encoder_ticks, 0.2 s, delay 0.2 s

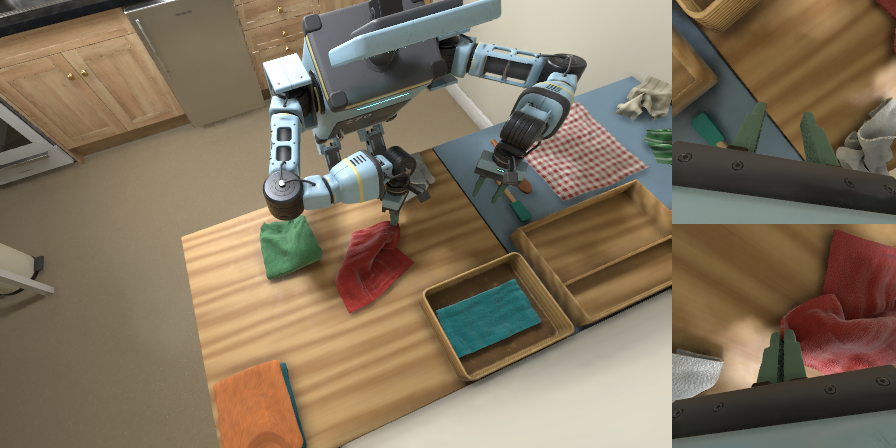R joints 123 25 -94 120 72 -93 51, 459 -77 839, 29 -8 -95, 65 -71 26, 3. L joints 129 42 -84 106 93 -86 17, 532 154 941, 17 -17 -97, -75 -67 -1, 41. Torso joints 325. Base. Camera 847 -376 1704, -45 13 -88, 36 93 -5
3443,2337,981,3409,2862,991,2624,3,3518,2525,1095,3257,3109,1072,2238,41,325,0,0,2048

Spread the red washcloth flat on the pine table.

3432,2317,971,3407,2851,984,2643,5,3518,2525,1095,3258,3109,1072,2238,41,325,0,0,2048
